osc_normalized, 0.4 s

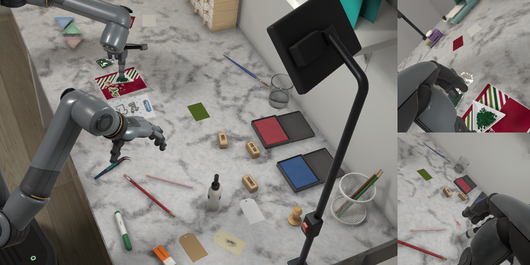R 385 -478 1076, 0 0 -100, 100 0 0, 96, tips 17 -13 122, 29 106 124, 6 107 125, -18 107 121. L 617 -8 891, 0 0 -100, -47 -88 0, 68, tips 17 -5 124, 27 -89 125, 6 -89 125, -16 -89 121. Camera -95 -1312 2213, 42 52 -74, 81 -59 5

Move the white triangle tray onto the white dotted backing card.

[0.000, 0.000, 0.000, 0.000, 0.000, 0.000, -1.00, 0.000, 0.000, 0.000, 0.000, 0.000, 0.000, 0.000, 0.000, 0.000, 0.000, 0.000, 0.000, -0.003, 0.028, -0.088, 0.006, 0.001, 0.111, -0.43, 0.000, 0.000, 0.000, 0.000, 0.000, 0.000, 0.000, 0.000, 0.000, 0.000, 0.000, 0.000]
